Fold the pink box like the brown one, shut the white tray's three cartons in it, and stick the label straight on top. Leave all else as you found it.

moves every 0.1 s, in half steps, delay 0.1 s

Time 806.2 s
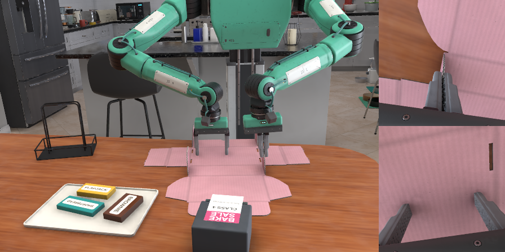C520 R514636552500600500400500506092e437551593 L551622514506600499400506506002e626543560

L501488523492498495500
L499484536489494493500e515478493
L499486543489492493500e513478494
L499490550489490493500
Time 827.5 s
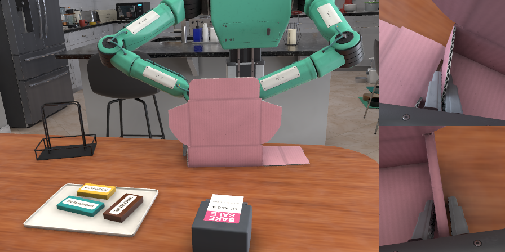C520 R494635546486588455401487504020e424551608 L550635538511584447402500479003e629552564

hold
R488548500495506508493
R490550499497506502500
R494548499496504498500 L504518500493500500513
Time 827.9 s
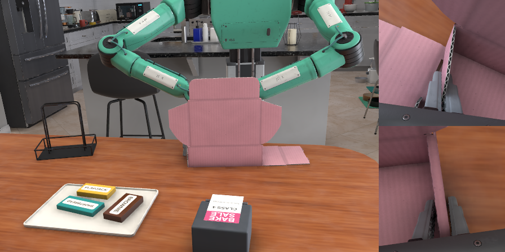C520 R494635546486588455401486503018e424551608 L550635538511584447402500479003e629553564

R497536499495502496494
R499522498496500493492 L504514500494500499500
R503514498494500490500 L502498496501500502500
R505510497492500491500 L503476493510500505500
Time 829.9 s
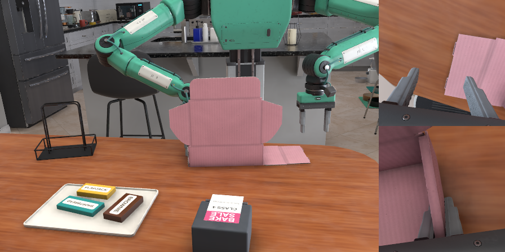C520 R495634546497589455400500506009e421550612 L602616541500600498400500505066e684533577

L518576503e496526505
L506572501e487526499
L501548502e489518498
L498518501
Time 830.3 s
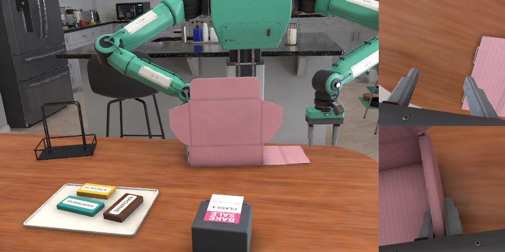C520 R495634546497589455400500506009e421550612 L605629541500600501400499507066e682538578

hold
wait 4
L499502503
hold
hold
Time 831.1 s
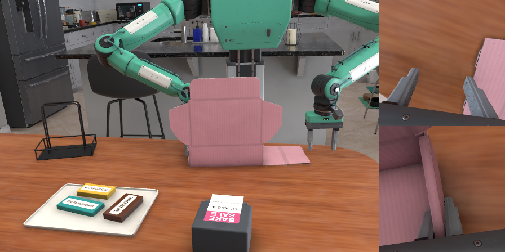C520 R495634546497589455400500506009e421550612 L605631542500600500400500507066e682539578

L498502501
hold
L498514504
L498536508500498500500
L492542510500496500500
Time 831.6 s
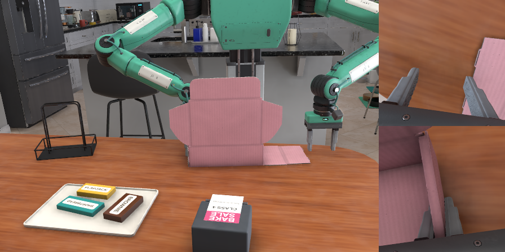C520 R495634546497589455400500506009e421550612 L605632542500600500400500507066e681539578

L484526505
L482506502
L487504501
L492498503
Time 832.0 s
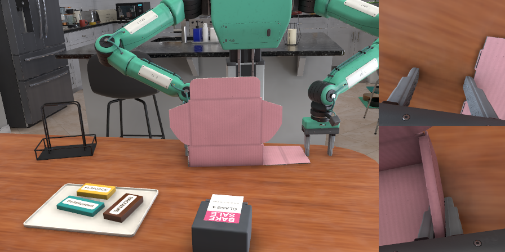C520 R495634546497589455400500505009e421550612 L603637543500600500400499505065e679542578

L492490503
L491478501497500502500
L488468503491500508500
L482460502484500512500
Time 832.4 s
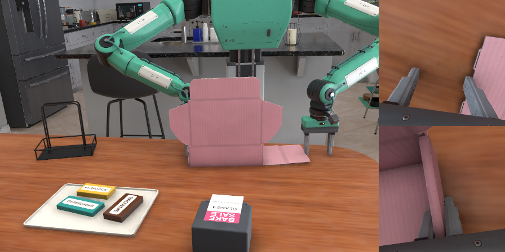C520 R495634546497590456400500506009e421550612 L603635543500600500400500505065e680542577

L476456503476500518500e532478517
L464460504472500523500
L453476504471498525500
R502510499 L438494506474496526500
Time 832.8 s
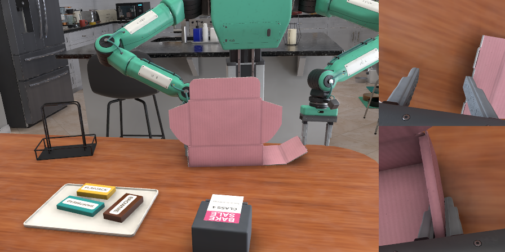C520 R495634546497589455400500505009e421550612 L598625543487598482401488505065e687539582

L424514508475496528500
L422508507478496528500
L430480506479494530500
L425458505480496532500e496524509
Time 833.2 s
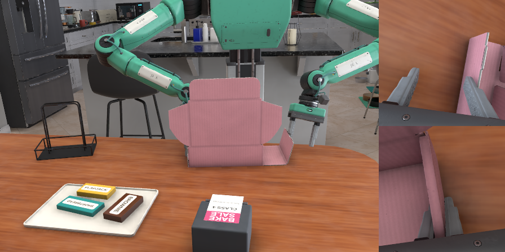C520 R495635546497590456400500505009e421550612 L586626544473591468404473504065e686547585

L423464506484496531500e487528506
L414478507490496532500e475538502
L413494505495496534500
L422502504498498523500
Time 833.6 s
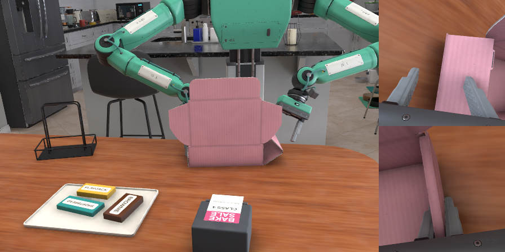C520 R495634546498589455400500505009e421550612 L570619545455578457412452504066e683554586

L439504505499500506500
L444502505499502491487
L444502505499502479500e426500450
L453502504498500471492e419490443
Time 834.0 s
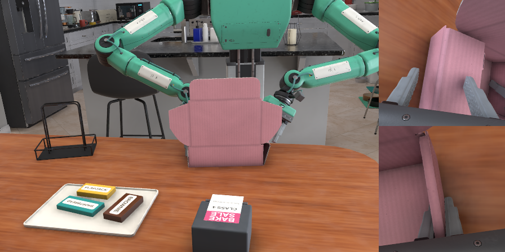C520 R495635546498590456400500505009e421550612 L556619546450574456416446504060e673562584

L473506503498500463500e424482447
L493512500499500461500e432480456
L500516500498500459500e430482461
L503524501498500459497e429486467
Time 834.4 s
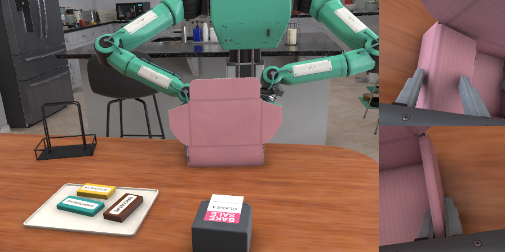C520 R495635546498590456400500505009e421550611 L549619546469583454406468505052e658560574

L503530498499500458500e430490471
L507536496499500465495e441496481
L511540491499498479500e464502492
L512538490501498490490
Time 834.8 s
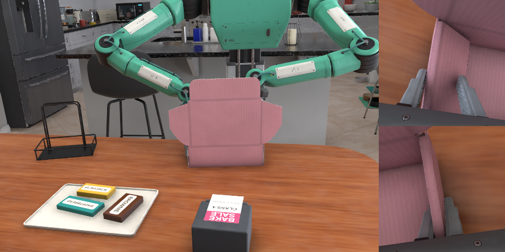C520 R495635546498590456400500505009e421550611 L549625546493588453400496505044e644558569

L512528490501500497492
L512516493500500500494
L516506495
L515496498500500500490
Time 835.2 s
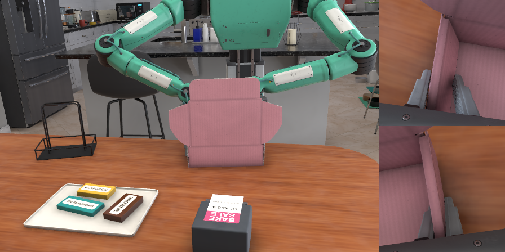C520 R495635546498590456400500505009e421550611 L552630543498588453400500505029e643560569

L516492499500500500488
L516494499499500498500
hold
hold
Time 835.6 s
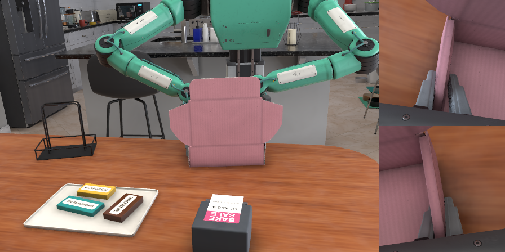C520 R496634546499589455400501505009e421551611 L553629543496588453400499505018e646559570

L507500500499500498491
hold
L501502502499500498497
L501500502
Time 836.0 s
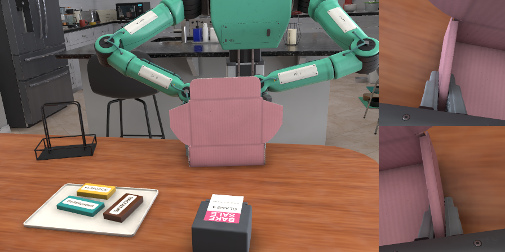C520 R496634546498589455400501505009e421551612 L554629543497588453400499505010e646559570

L501500502
hold
hold
L504520500499500491500
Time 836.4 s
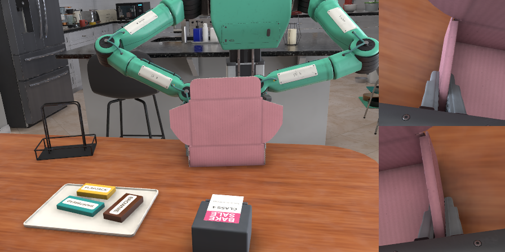C520 R496634546498589455400501505009e421551611 L554629543498588453400500505009e646559570

L509540499499502484503
L512546500500500481500e469506496
R496510500 L512540500498498482500e472504497
L512536500e480504498
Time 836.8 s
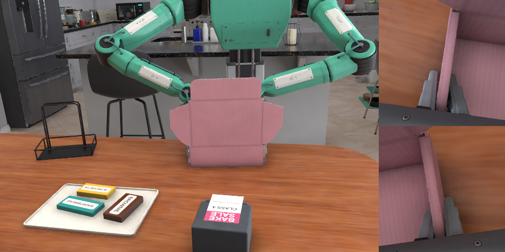C520 R496634546498589455400501505009e421551611 L555634543504588453400508506014e642560569

L512544500499498491505e485512502
L513548499499498487500
L515548498498498485500
L513550499496498486500
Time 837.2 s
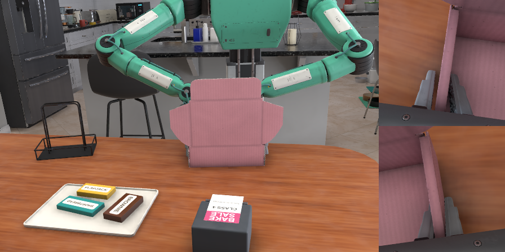C520 R496634546498589455400501505009e421551611 L555635543507588454401512507020e640560569

hold
hold
L513550499496496490492
L511550498497494495500
